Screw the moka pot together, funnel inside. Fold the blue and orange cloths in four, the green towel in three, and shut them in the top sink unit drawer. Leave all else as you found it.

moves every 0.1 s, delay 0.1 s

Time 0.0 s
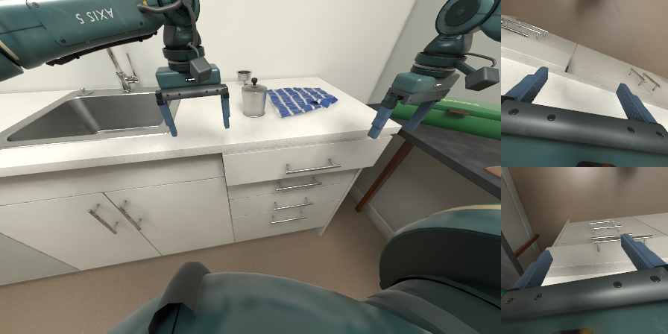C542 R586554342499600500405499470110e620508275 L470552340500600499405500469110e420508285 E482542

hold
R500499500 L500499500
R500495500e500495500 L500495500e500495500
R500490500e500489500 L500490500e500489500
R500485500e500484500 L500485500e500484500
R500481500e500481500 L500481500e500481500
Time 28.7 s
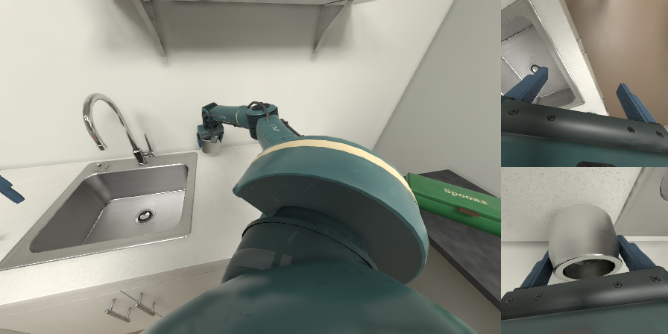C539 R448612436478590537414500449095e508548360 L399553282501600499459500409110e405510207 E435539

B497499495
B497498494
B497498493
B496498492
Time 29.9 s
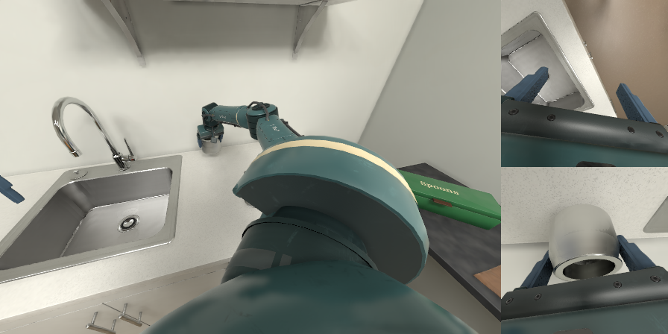C539 R448612436478590537414500449095e509548360 L399553282501600499459500409110e405509208 E435539

B495498491
B496498492
B496497493
B496497493
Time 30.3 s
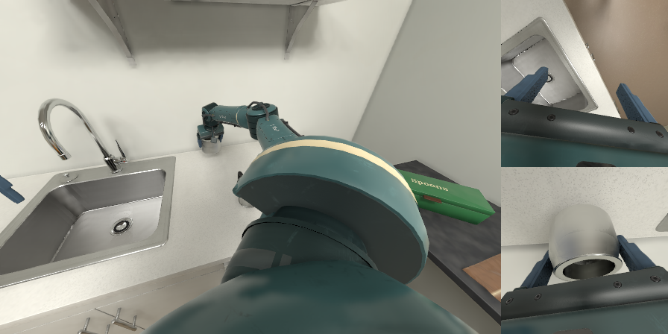C539 R448612436478590537414500449095e509548360 L399553282501600499459500409110e405509208 E435539

B496498493
B496498493
B497498494
B497498494
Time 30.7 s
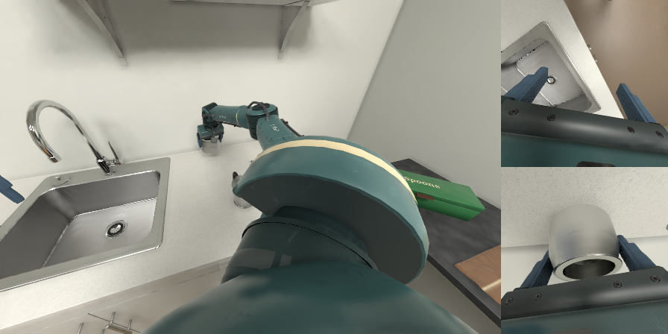C539 R448612437478590537414500449095e508548360 L399553282501600499459500409110e405510207 E435539

B498499495
B498499496
B498499497
B498499497
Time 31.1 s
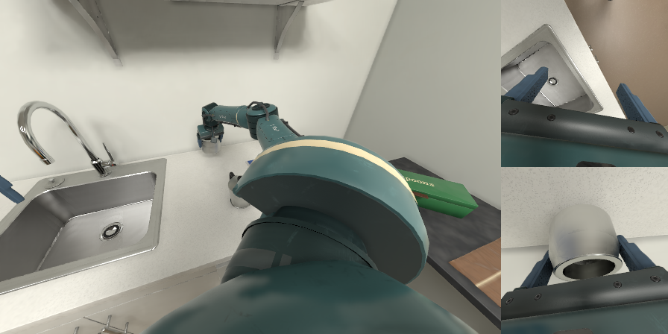C539 R448612436478590537414500449095e508548360 L399553282501600499459500409110e405509208 E435539

hold
hold
B500499500
B499499499
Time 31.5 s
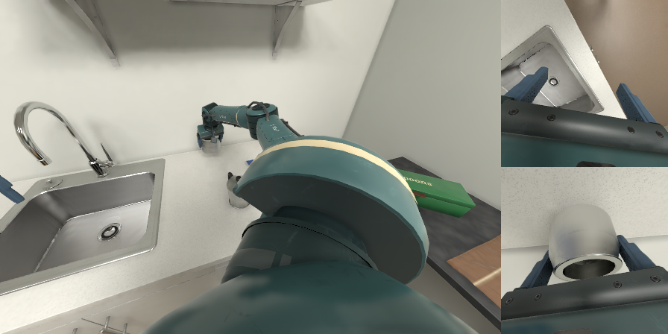C539 R448612436478590537414500449095e509548360 L399553282501600499459500409110e405509208 E435539

hold
B499500498
B499499497
B498499496
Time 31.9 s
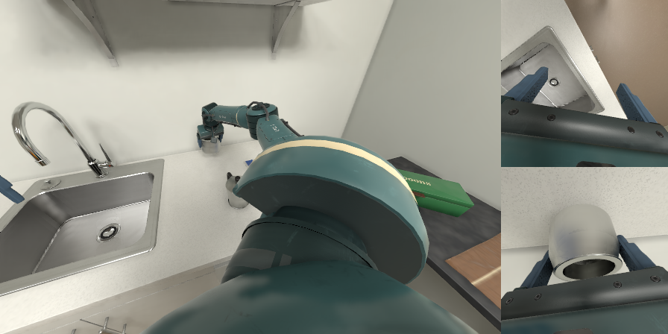C539 R448612436478590537414500449095e508548360 L399553282501600499459500409110e405510208 E435539

B498499496
B497498495
B497498495
B497498494
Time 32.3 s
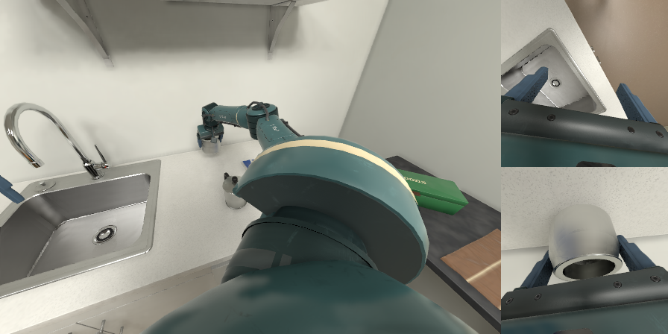C539 R448612437478590537414500449095e508548360 L399553282501600500459500409110e405510207 E435539

B497498493
B496498493
B495498493
B495497492
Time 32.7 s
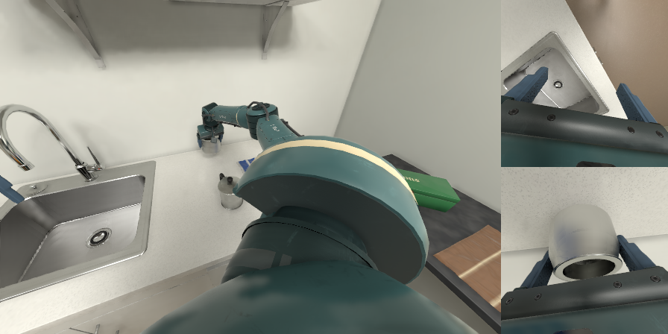C539 R448612436478590537414500449095e508548360 L399553282501600499459500409110e405510207 E435539

B496497492
B496497492
B496497492
B495497491
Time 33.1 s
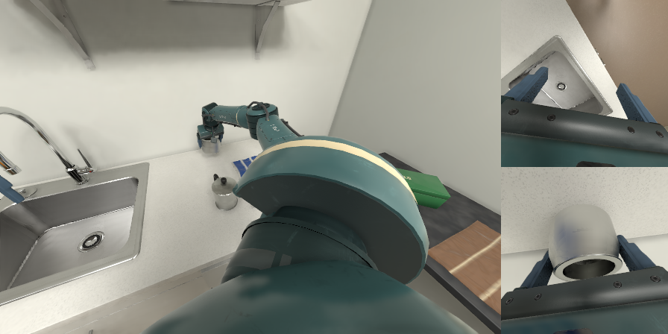C539 R448612436478590537414500449095e508548360 L399553282501600499459500409110e405509207 E435539

B495497491
B495498491
B495498492
B496497492
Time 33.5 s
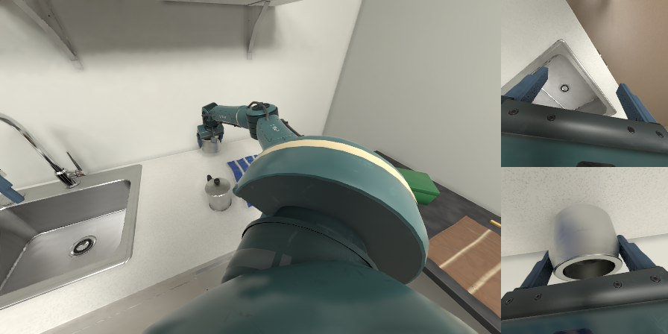C539 R448612436478590537414500449095e508548360 L399553282501600499459500409110e405509207 E435539

B496497492
B496497492
B496498493
B496498494
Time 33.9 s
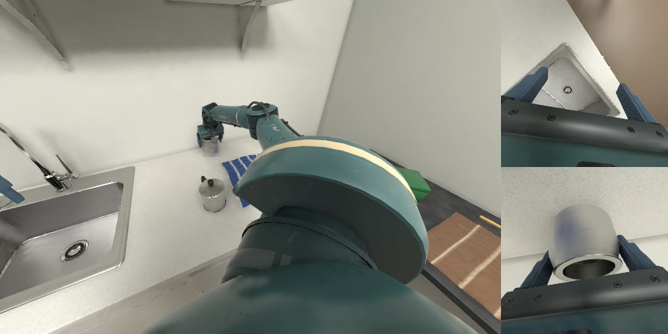C539 R448612436478590537414500449095e508548360 L399553282501600499459500409110e405510207 E435539

B496498494
B497498494
B498498495
B498499496
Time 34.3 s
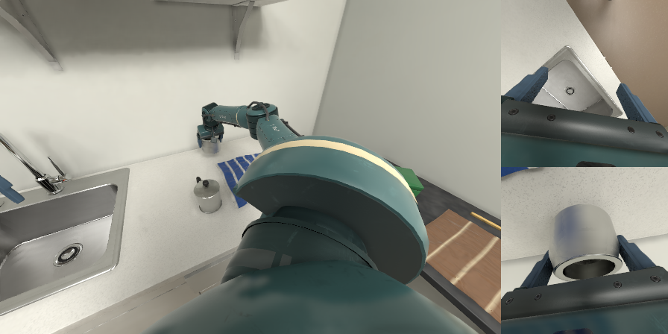C539 R448612436478590537414500449095e508548360 L399553282501600499459500409110e405509207 E435539

B498499497
B498499497
hold
B499500499
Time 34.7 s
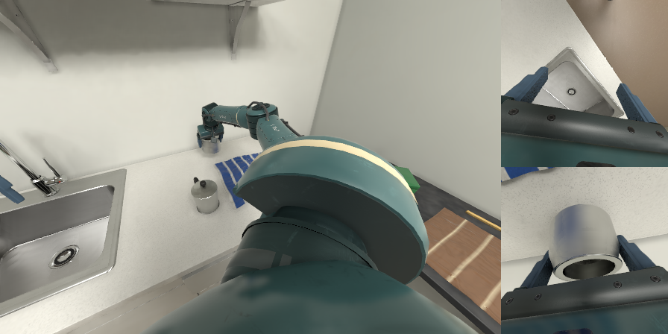C539 R448612436478590537414500449095e508548360 L399553282501600499459500409110e405510208 E435539

hold
B500500499
hold
B500499499
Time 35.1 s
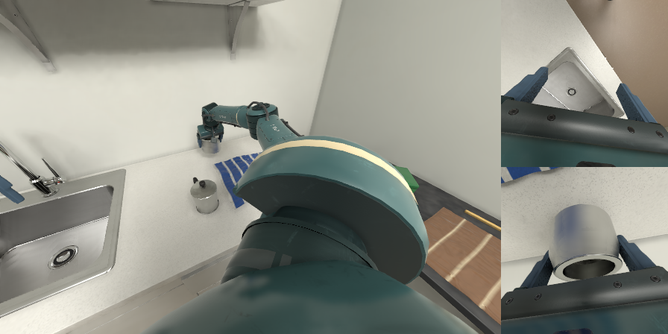C539 R448612437478590537414500449095e509548360 L399553282501600500459500409110e405510208 E435539

hold
hold
hold
hold
E507500
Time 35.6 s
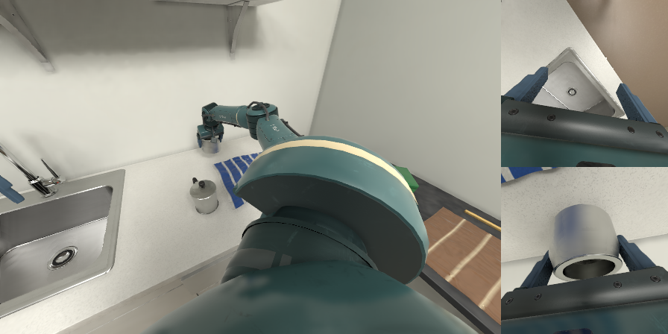C539 R448612436478590537414500449095e509548360 L399553282501600499459500409110e405509208 E435539

E529500
E561500
E588500
E599500
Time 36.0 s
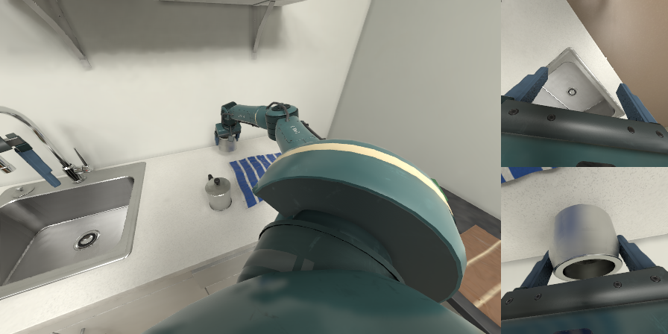C539 R469612441482590539409500458095e522548359 L405553292501600499450500413110e403510217 E440539

E587500
E557500
hold
hold
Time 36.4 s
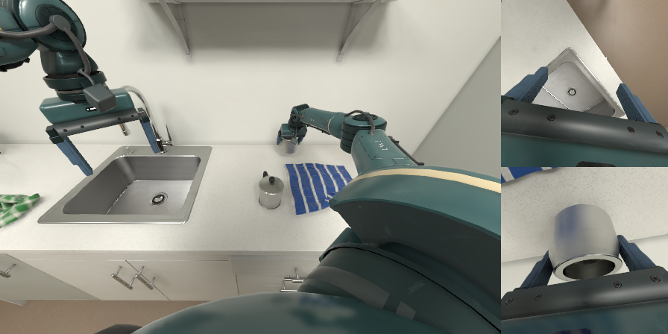C539 R551612437498590543400500495095e569548341 L435553323500600499421500439110e406510254 E463539

hold
hold
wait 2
R487497500500495500500
R473495500500490500500
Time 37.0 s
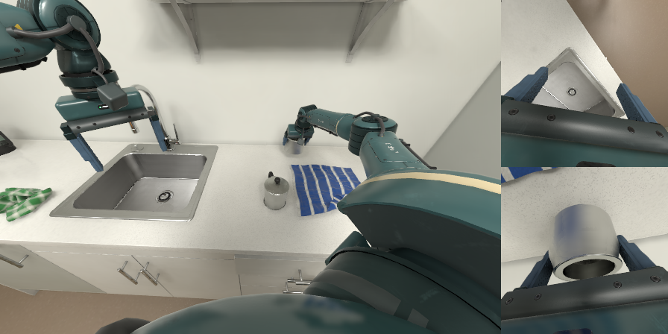C539 R555612435499590543400500497095e571548339 L437553324500600499420500441110e406510256 E464539

R460494497500485500500
R454495493500483499500
R449497483501481500500
R451498474501481500500
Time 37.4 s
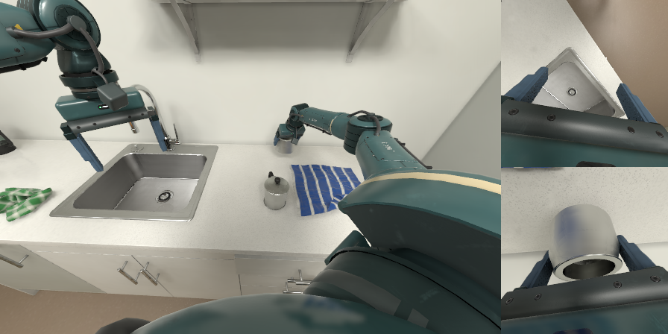C539 R540611434491590542403500478095e568547340 L437553324500600499420500441110e406509256 E464539

R456499467500482500500
R458499462499483500500
R460499457499485500500
R461499455500486500500
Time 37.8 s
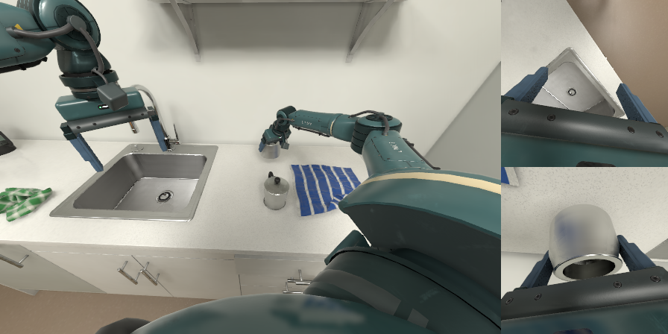C539 R520610421480590538412500453095e573546338 L437553324500600499420500441110e406510256 E464539

R463500454500486501500
R465500453500486501500
R466500451500487500500e505495498
R466499449499488500500
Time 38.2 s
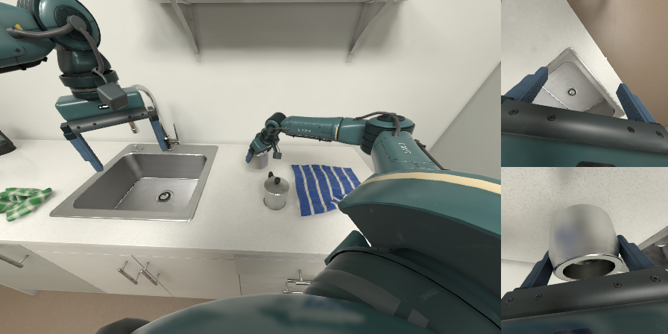C539 R506610404473590534422500438095e578546336 L437553324500600499420500441110e406510256 E464539

R468499450499488500500
R470500450500488500500
R471500449500489500500
R472500449499490500500
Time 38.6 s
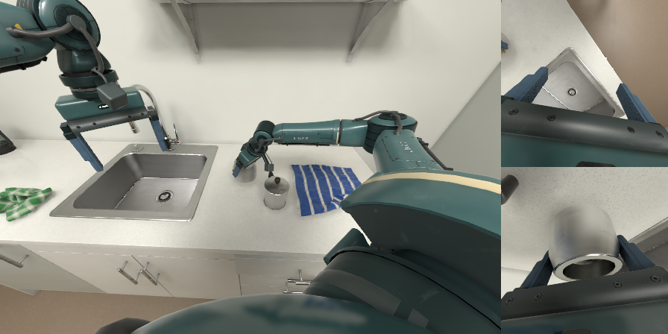C539 R491610380467590528436500423095e578545336 L437553324500600499420500441110e406509256 E464539

R473500449499490500500
R475502448500490500500
R478505449500492500500
R481509450499493500500e484505506
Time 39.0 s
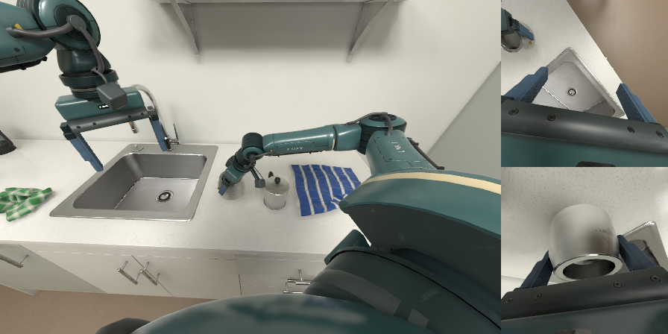C539 R480611358463590523448500415095e574546338 L437553324500600499420500441110e406509256 E464539

R482512453499493500500e481507506
R483515455500494500500e480510506
R487517464500495500500e481512504
R491518474e487511503
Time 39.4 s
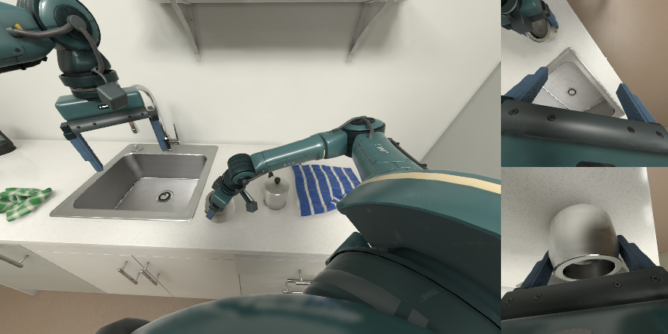C539 R472616338461590519457500410095e566550341 L437553324500600499420500441110e406509256 E464539

R495516485499498501500
R498512494
R501507499
hold
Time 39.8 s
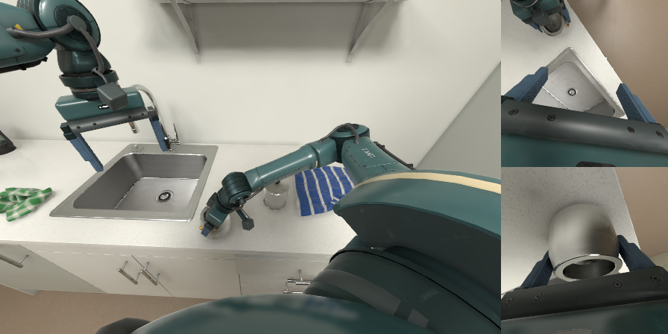C539 R469623331460590517460499408094e562554341 L437553324500600499420500441110e406509256 E464539

hold
hold
R500501500500500499516
hold
hold
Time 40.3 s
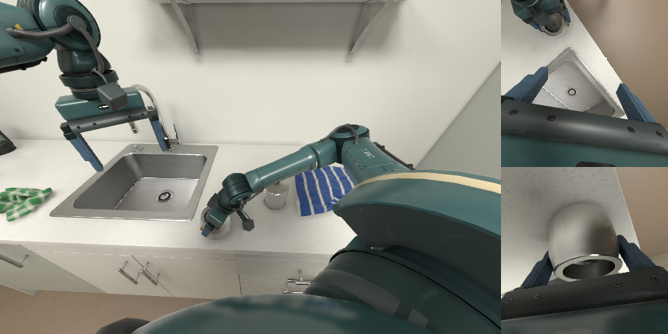C539 R469623331460590517460499409097e561554341 L437553324500600499420500441110e406509257 E464539

hold
R500494500
R500482500
R500470501
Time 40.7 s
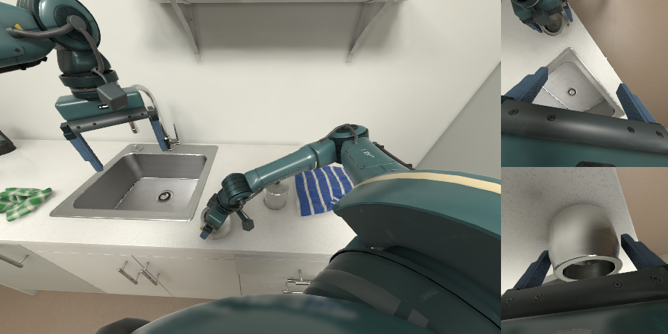C539 R469622331460590517460500408110e561554341 L437553324500600499420500441110e406509256 E464539

R501461501 L501502499501501499500
R506458503499503500500 L502508498505504498500
R514463506497507499500 L504517496510509495500
R522472511496510497500 L506528493516514492500
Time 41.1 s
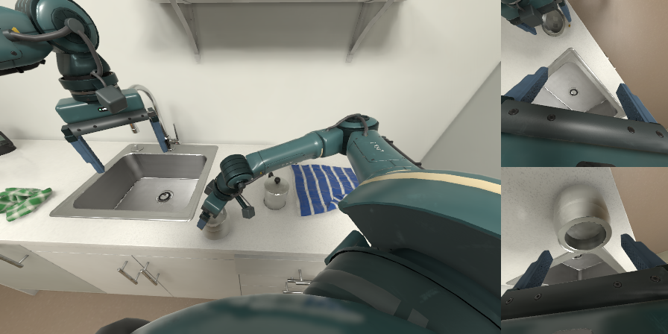C539 R470607331460590517458499409110e564547342 L438555324502600502418503443110e404510255 E464539

R528481515495513496500 L510536491521518490500
R533487518494516496500 L512541489526521490500
R536491519493518496500 L513543488529521491500
R537493519494518496500 L513544487531521493500
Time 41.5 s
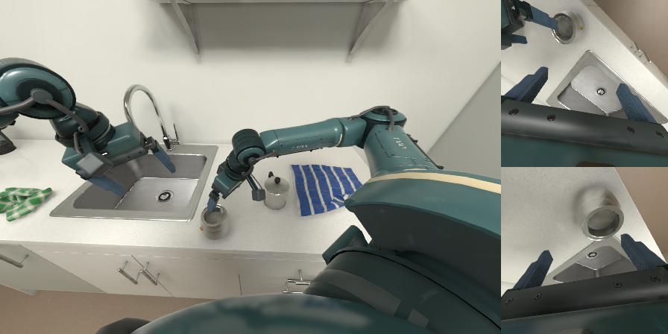C539 R482598337468593517442495419110e574543338 L441569320518594529409527469110e388522243 E464539

R537495520495518495500 L514543487532520494500
R536497519495518495500 L513541487533518496500
R535498519495518496500 L512539487534516497500
R534500518496518496500 L512536487534514499500
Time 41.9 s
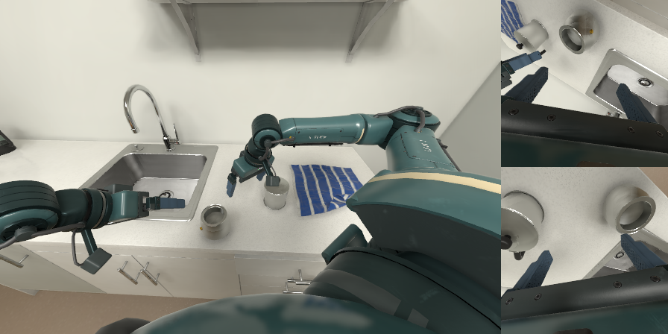C539 R497595345479596516422493438110e585541333 L446588315538570560409539512110e377544225 E464539

R532502517497516496500 L511533488532511500500
R530503516498515496500 L509531488530509501500
R528504515498514496500 L507529489528506502500
R526504513498513497500 L507528489527505502500
